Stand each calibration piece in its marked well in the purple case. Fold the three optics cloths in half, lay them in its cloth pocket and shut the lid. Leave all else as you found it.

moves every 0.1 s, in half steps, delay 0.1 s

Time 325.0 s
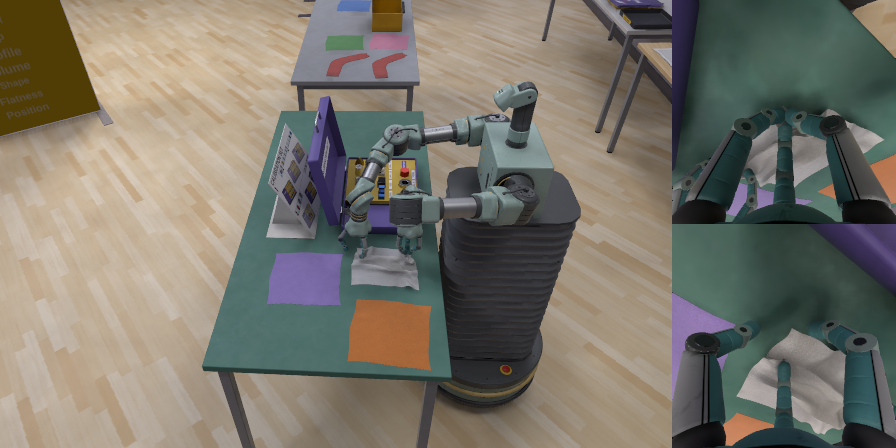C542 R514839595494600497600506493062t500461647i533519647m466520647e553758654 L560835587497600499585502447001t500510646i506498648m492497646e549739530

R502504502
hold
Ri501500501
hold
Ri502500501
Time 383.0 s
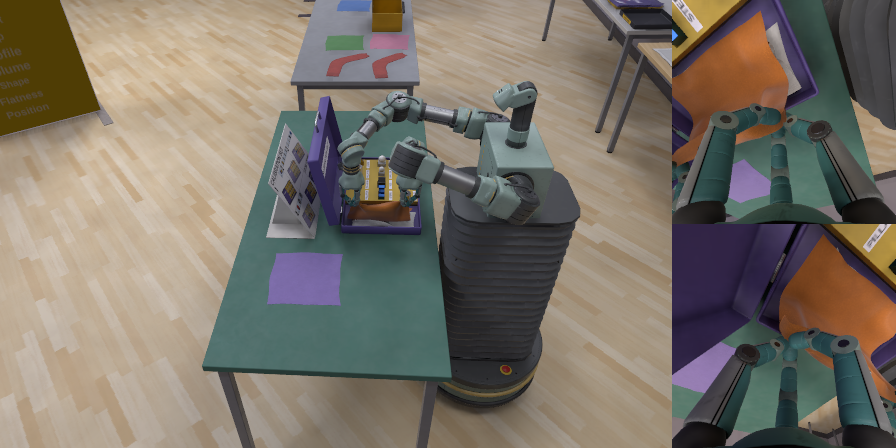C542 R511812628500600500600500493000t500500646i514507639m501509647e556740680 L563812625500600500600500493000t500500646i513495639m499491647e552720563

R500520478 L502518478
R501516480 L500518478
R503510484 L501510484
hold
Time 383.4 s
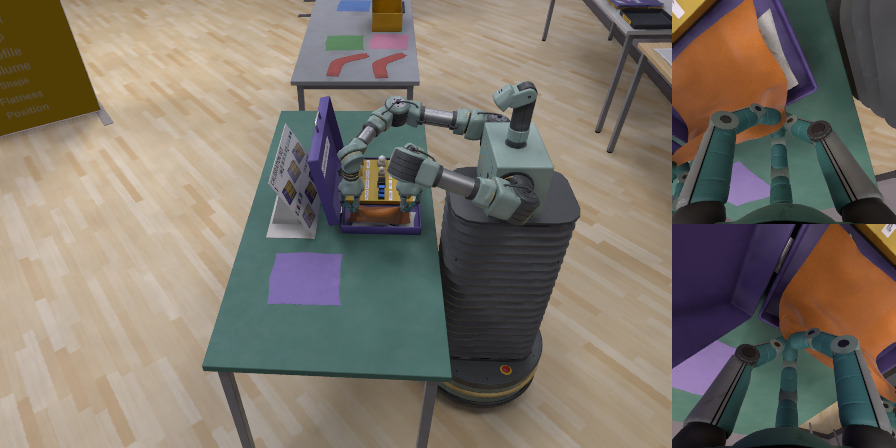C542 R510816625500600500600500493000t500500646i514507639m501509647e555742677 L563815621500600500600500493000t500500646i513495639m499491647e551722561

hold
L502498500
hold
hold
hold
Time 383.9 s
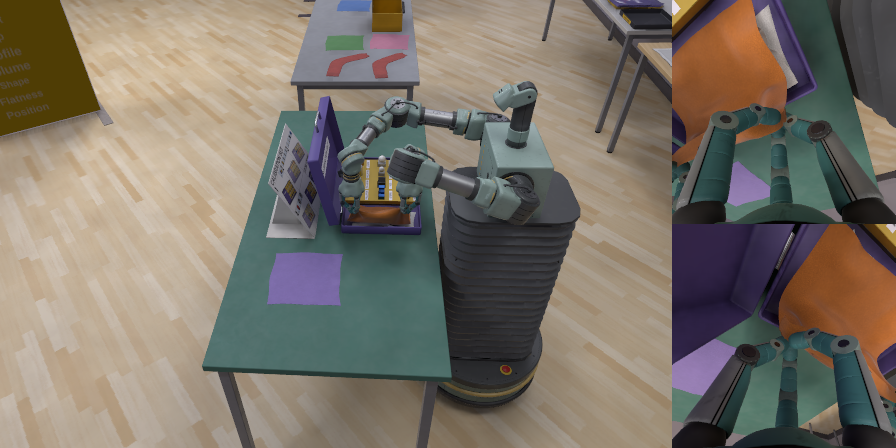C542 R510816624500600500600500493000t500500646i514507639m501509647e555742677 L563815621500600500600500493000t500500646i513495639m499491647e551722560

R502498502 L502498500
L502498502
R502496502
hold
R502496500
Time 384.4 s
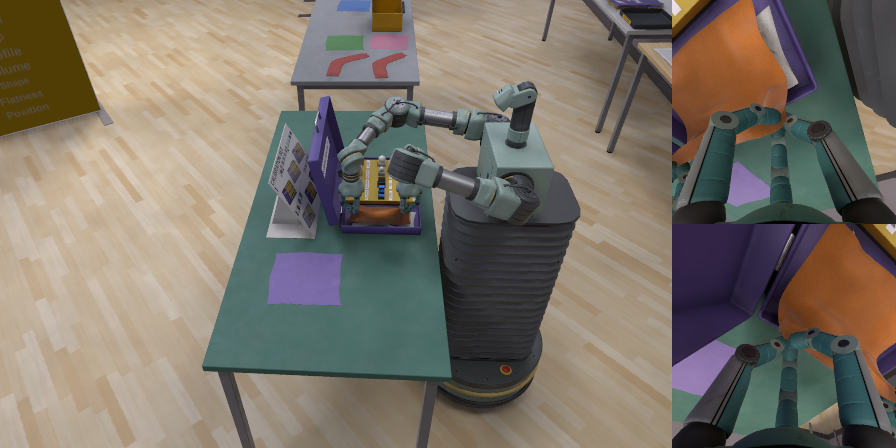C542 R510816625500600500600500493000t500500646i514507639m501509647e555742677 L563815621500600500600500493000t500500646i513495639m499491647e551722561

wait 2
R505500508 L504500506
R507502516500502500500 L507502514
R510504521 L507504520
R510504521 L507504520
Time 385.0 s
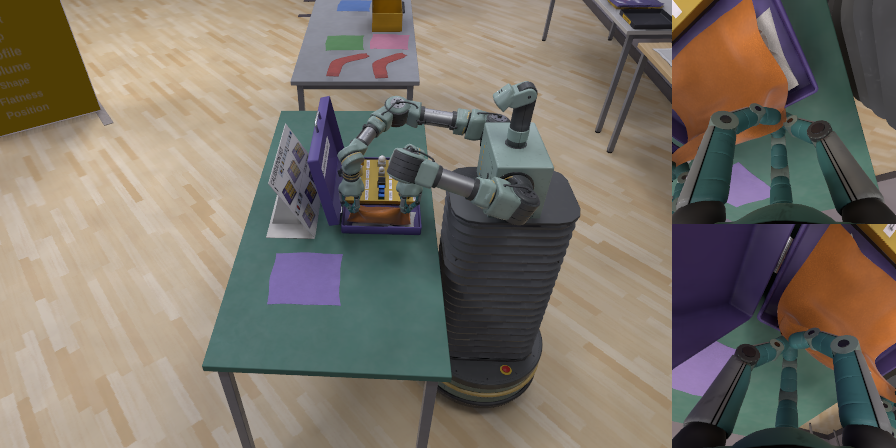C542 R511817627500600500600500493000t500500646i514507639m501509647e556742679 L563816623500600500600500493000t500500646i513495639m499491647e551723563

R510504521 L507504518
R508504522 L509504517
R508506522 L507506520
R506508524 L506508522
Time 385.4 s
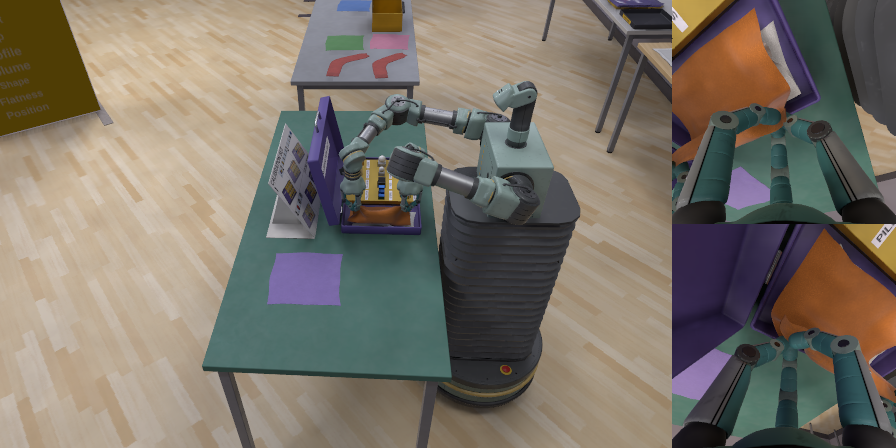C542 R512818631500600500600500492000t500500646i514507639m501509647e557743683 L564817626500600500600500493000t500500646i513495639m499491647e551724567

R504510522 L504508522
R504510522 L504508522
R504508524 L504510522
R504508524 L504510524
